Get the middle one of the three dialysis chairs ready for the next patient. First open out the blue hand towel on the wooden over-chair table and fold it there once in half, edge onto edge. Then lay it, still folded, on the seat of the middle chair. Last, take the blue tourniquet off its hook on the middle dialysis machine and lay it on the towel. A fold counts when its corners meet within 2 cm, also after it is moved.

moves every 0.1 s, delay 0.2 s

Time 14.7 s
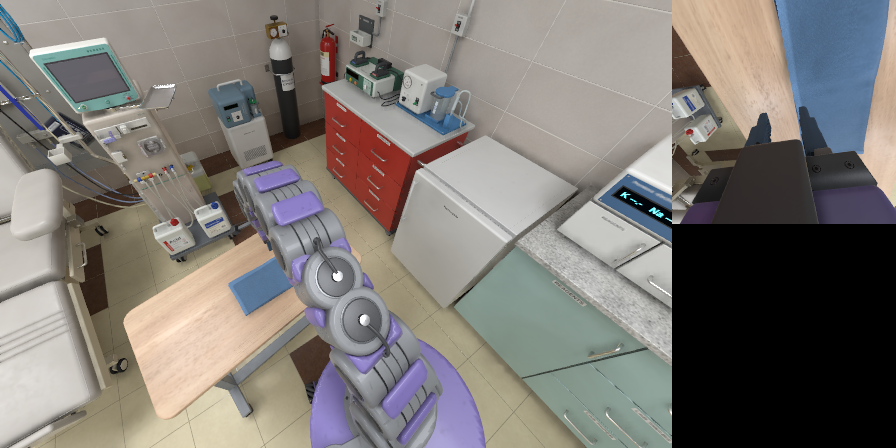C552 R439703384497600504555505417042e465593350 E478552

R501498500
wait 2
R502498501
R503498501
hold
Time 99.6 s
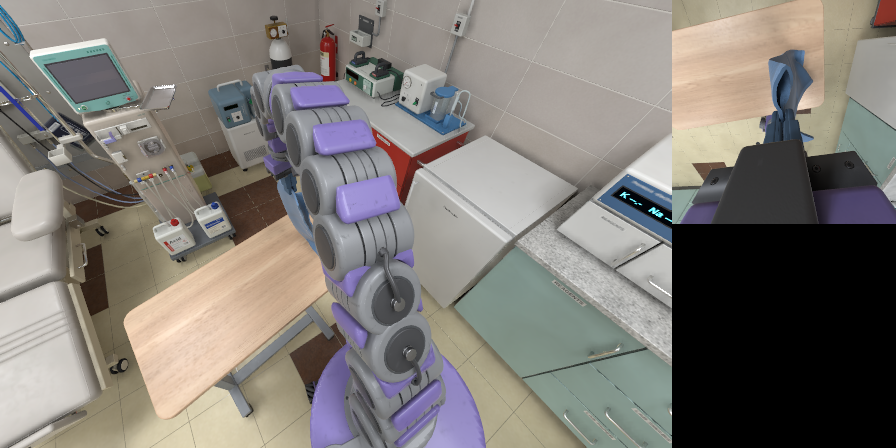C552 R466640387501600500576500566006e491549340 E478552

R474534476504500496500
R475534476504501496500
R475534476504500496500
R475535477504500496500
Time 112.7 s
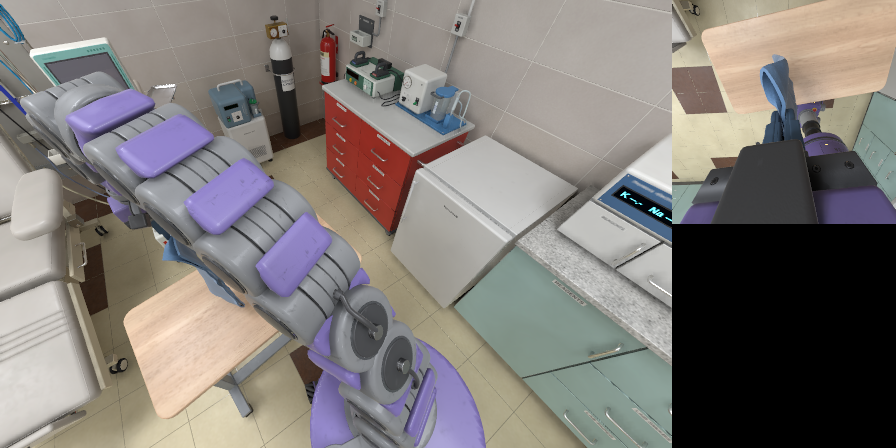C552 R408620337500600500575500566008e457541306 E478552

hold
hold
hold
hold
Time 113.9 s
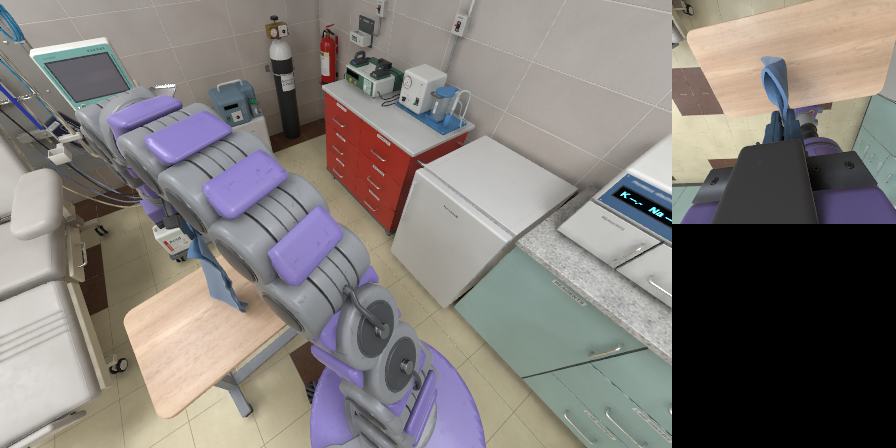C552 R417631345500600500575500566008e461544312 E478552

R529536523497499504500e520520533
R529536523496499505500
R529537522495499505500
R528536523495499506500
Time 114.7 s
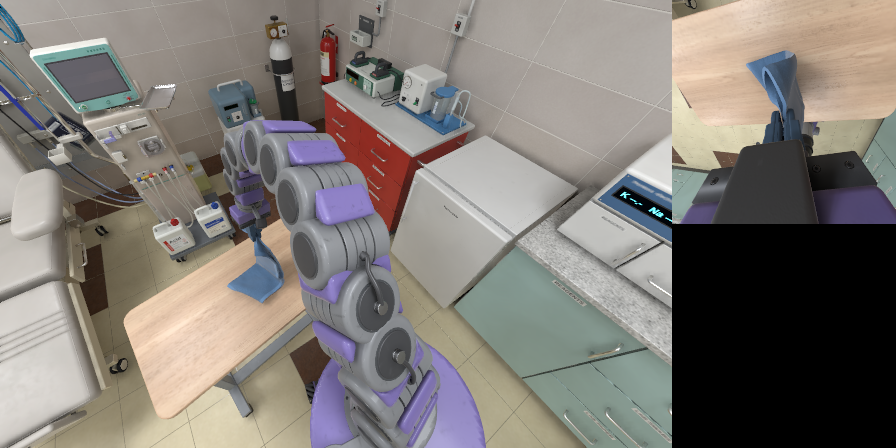C552 R441665365488598487573517567008e481563340 E478552

R528536522495499506500
R529537522495499506500
R528536523496499505500
R528536521496498505500
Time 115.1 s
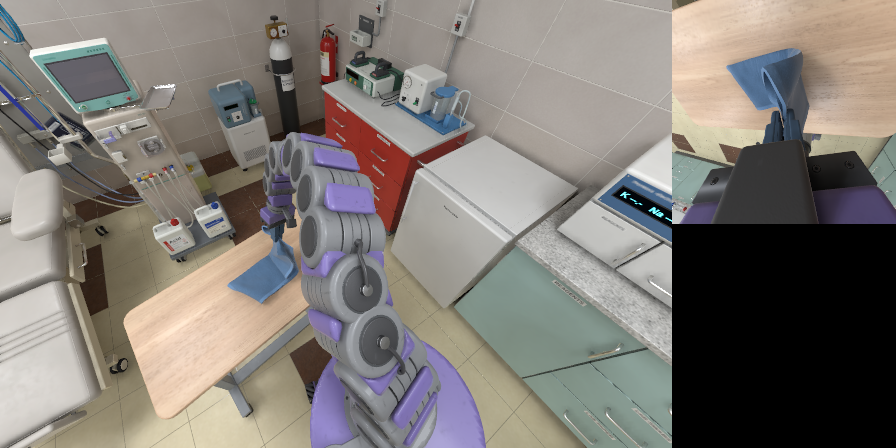C552 R453682375480596479570529566008e491579353 E478552

R528536522496499505500
R528536523495499506500e509548525
R528536523495499506500e515546531
R528536522495499505500e519546532
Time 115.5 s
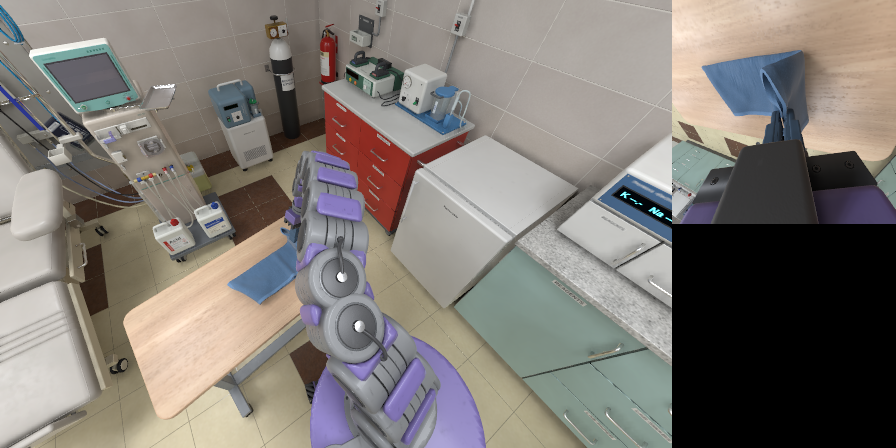C552 R465698385473592472566539564008e496599362 E478552

R528537522495499505500
R526534520495499506500
R515521512
R504506501
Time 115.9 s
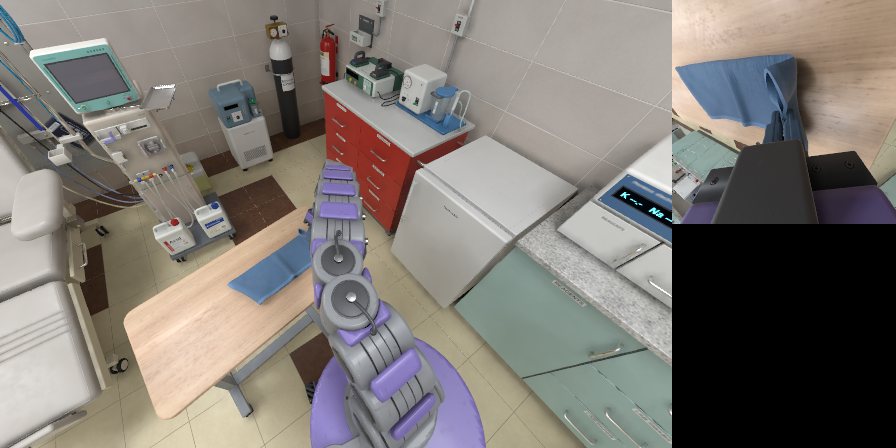C552 R477715395466587464561549562008e503620374 E478552

R499498498
Re511492510
Re511493510
Re511493510
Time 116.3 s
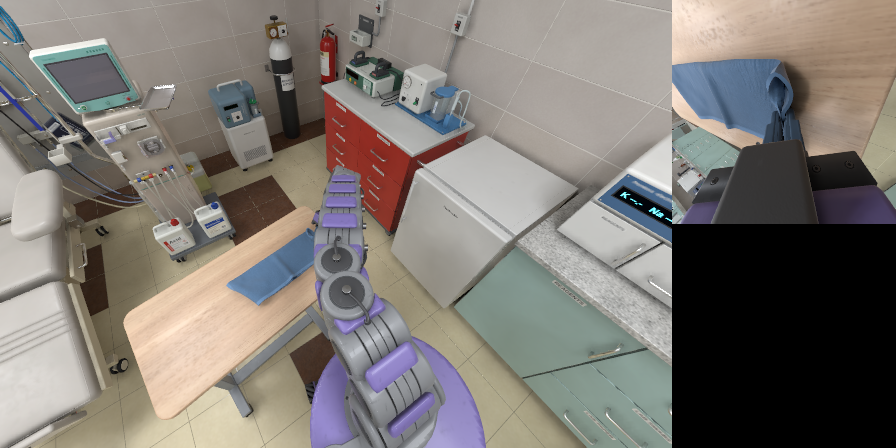C552 R481721398463585462559553561008e507630376 E478552

hold
hold
R500497500500500501518
R500498499
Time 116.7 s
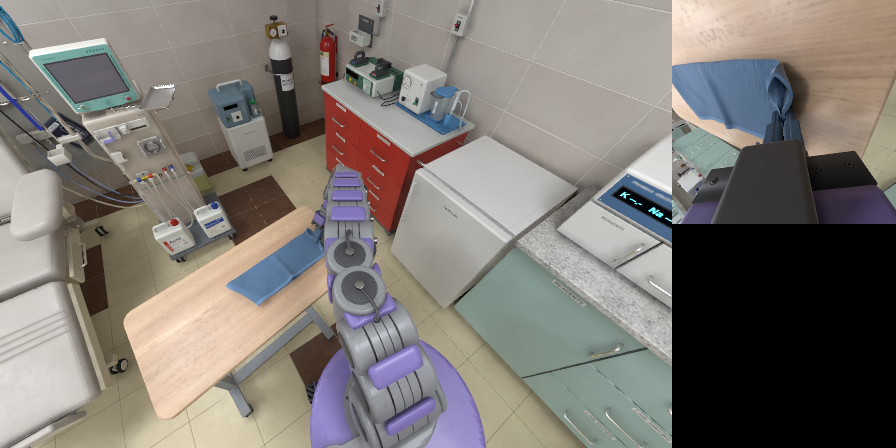C552 R481721398464585462559553561008e509628378 E478552

hold
hold
R500498500500500500516
R504489503
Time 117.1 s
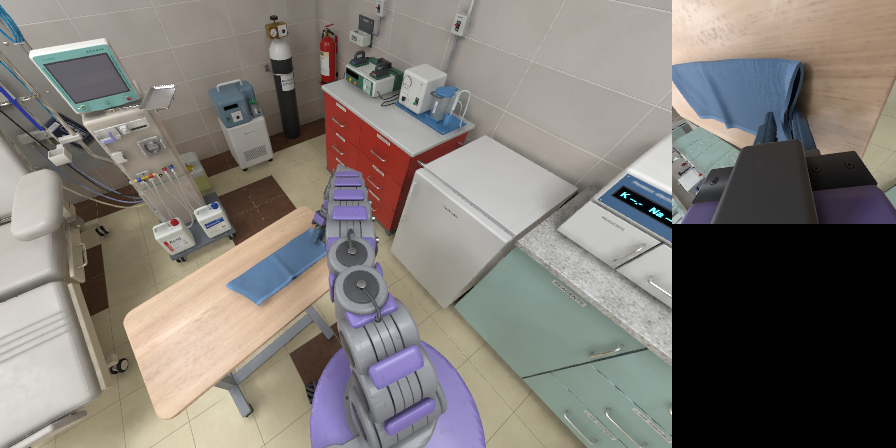C552 R481721398463585462559553561026e510628378 E478552

R510476507
R512471508503501497500
R509477506506501494500
R503483503508502491500
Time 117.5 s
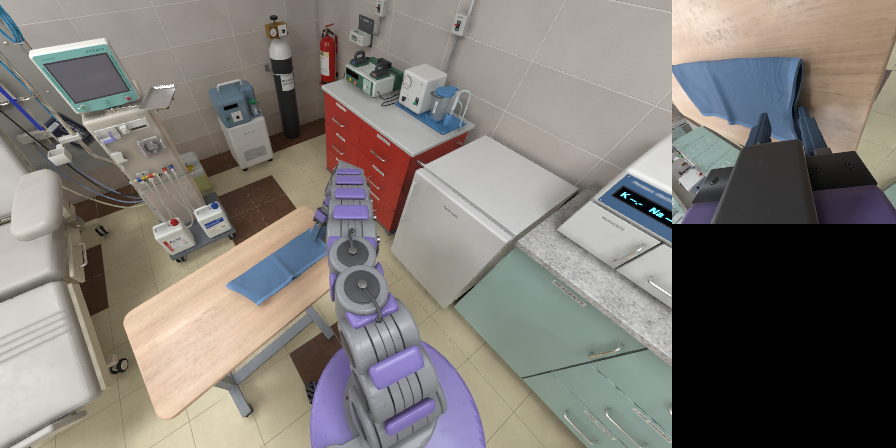C552 R483716400463585462559553561042e512624379 E478552

R500487499509503490500
R499490498510503489500
R499491497511503489500
R498490498511503489500
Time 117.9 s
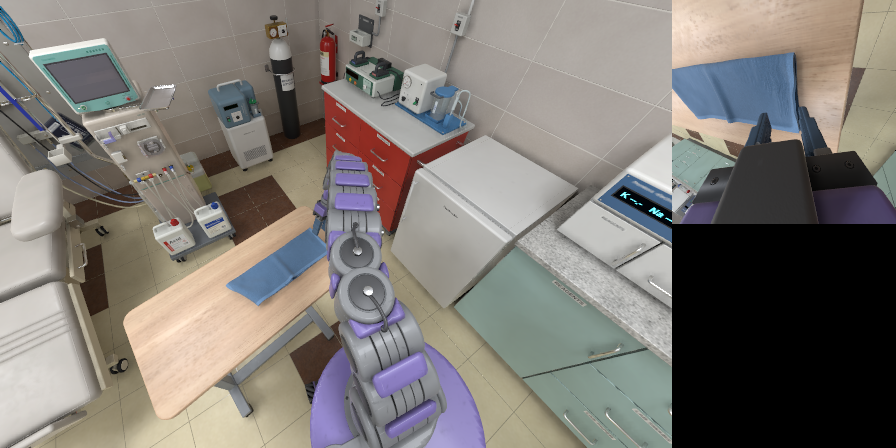C552 R485709402472592473567539564042e509610375 E478552

R499490498510503489500
R499491499508502492500
hold
R500498500501500499500
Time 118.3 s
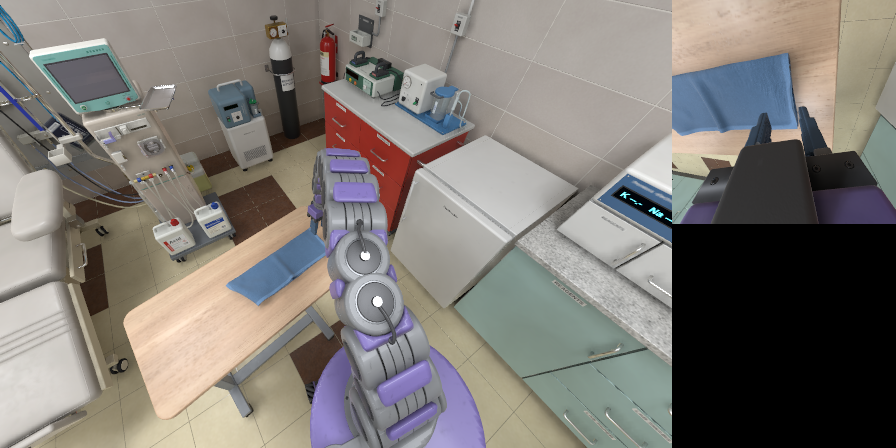C552 R485705402488599489574517565042e503598370 E478552

hold
R500499499500500500518
R494509492501500498500
R484524484504500495500
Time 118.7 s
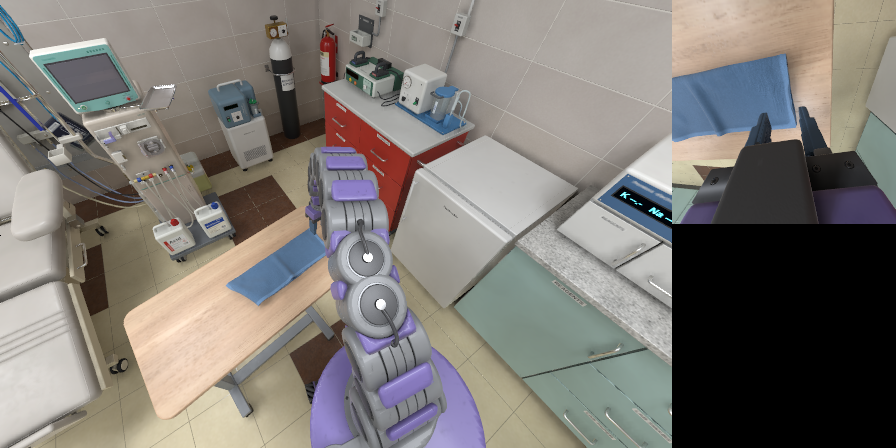C552 R485705401491599492575512565042e501596368 E478552

R479532480506500494500
R482531482505500495500
R490526489503500497500
R497522495
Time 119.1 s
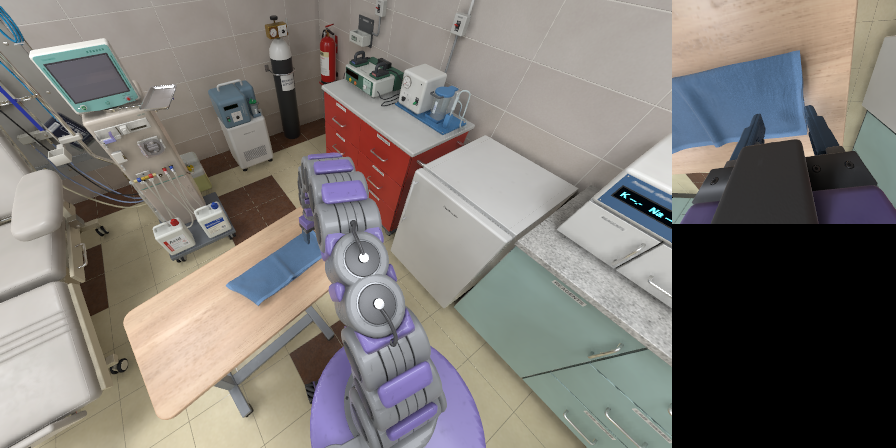C552 R479714396497600497575504565060e492600366 E478552

R497513495
R492504492
R485501485
R479501481500500500500
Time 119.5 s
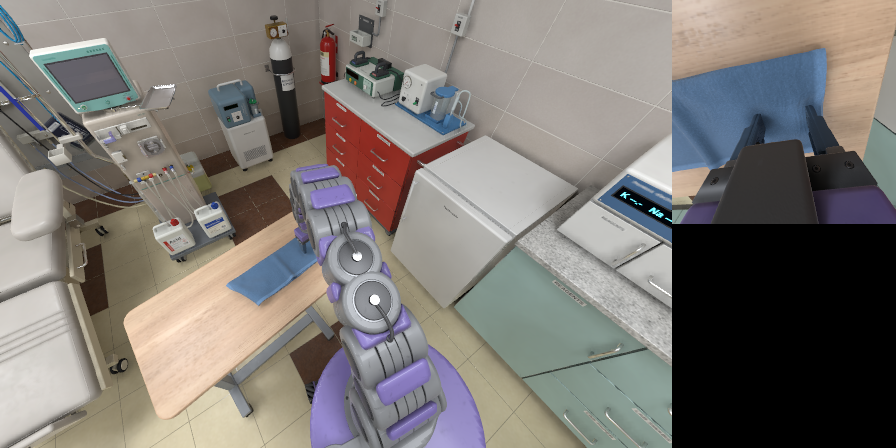C552 R476723393500600500576500565059e487607365 E478552

R473501476
R468501472
R464501468
R463501466
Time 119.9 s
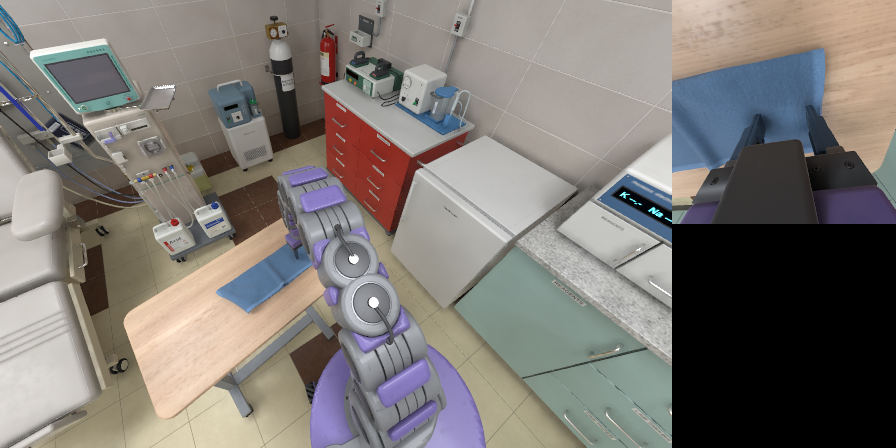C552 R467723386500600500576500565059e479606361 E478552

R463501465
R463501465
R463501466
R462501467
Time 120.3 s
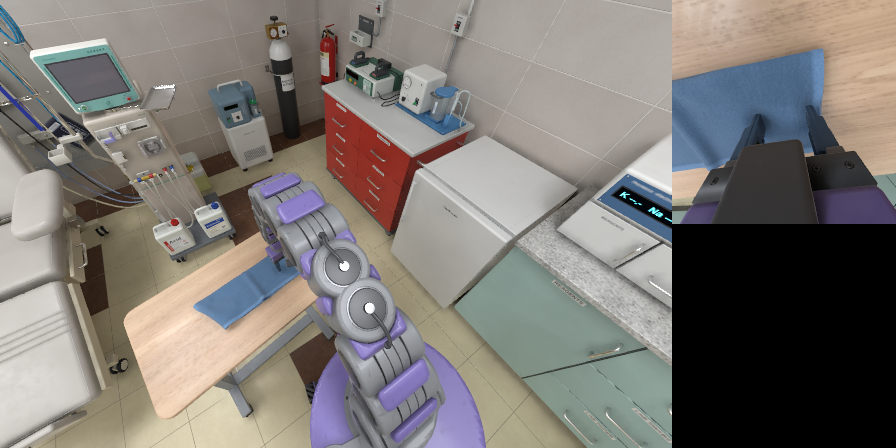C552 R451723372500600500576500565059e465605351 E478552

R462501467
R463501467
R463501467
R463501467
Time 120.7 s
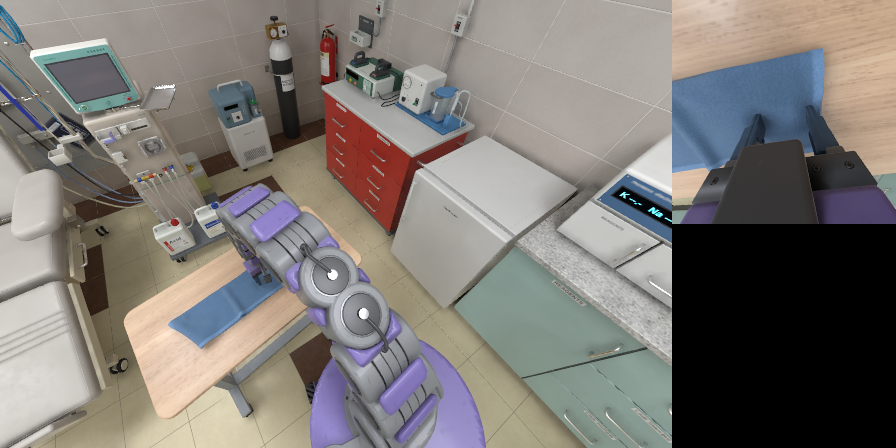C552 R435723358501600500576499565059e451605339 E478552

R463501466
R464501466
R464501466
R463501466
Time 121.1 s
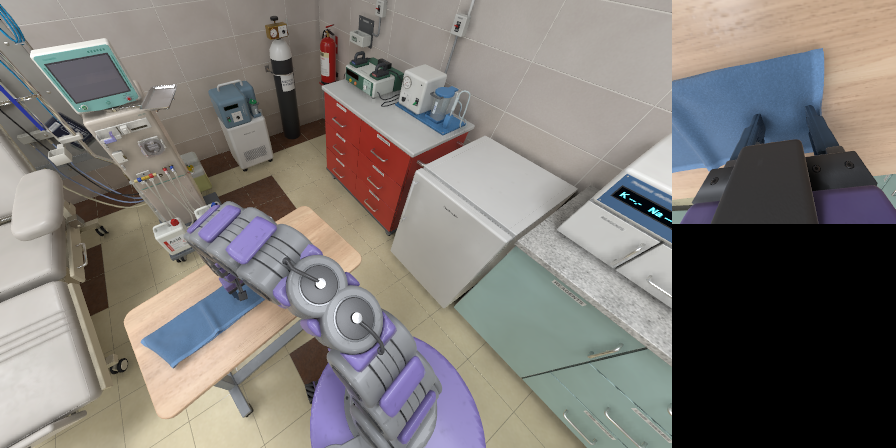C552 R419723344500600500576499565059e439606326 E478552

R463501467
R466501468
R470501471
R474501476
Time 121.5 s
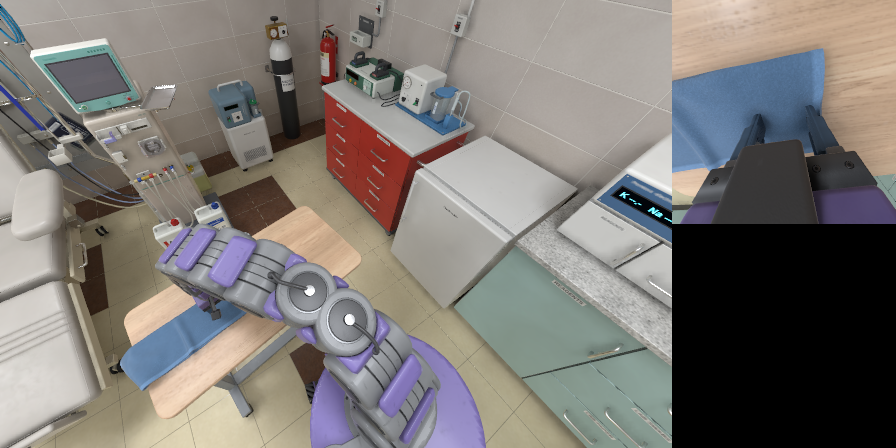C552 R403723331501600500576499565059e430608314 E478552

R484501484
R494501493
hold
hold
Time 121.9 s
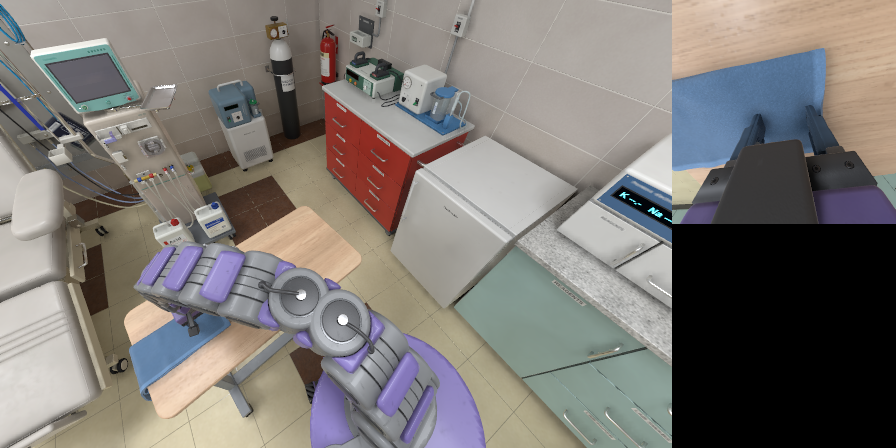C552 R392723321501600500576499565059e425611307 E478552

hold
hold
hold
hold
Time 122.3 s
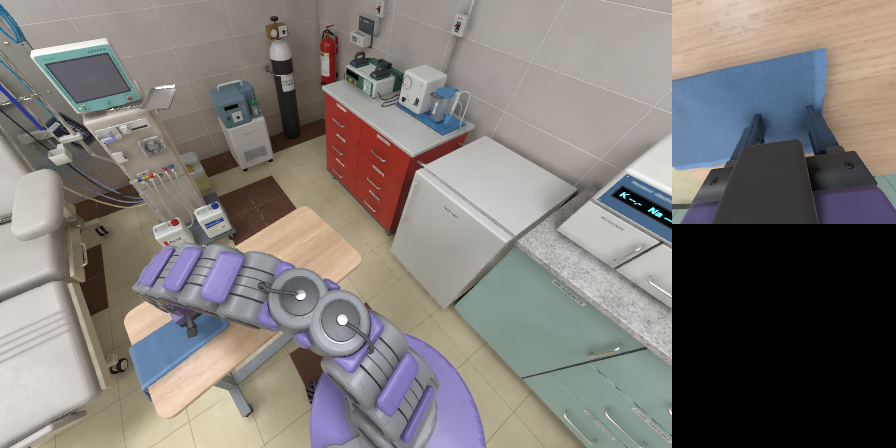C552 R391723321500600500576500565059e424611307 E478552

hold
hold
hold
hold
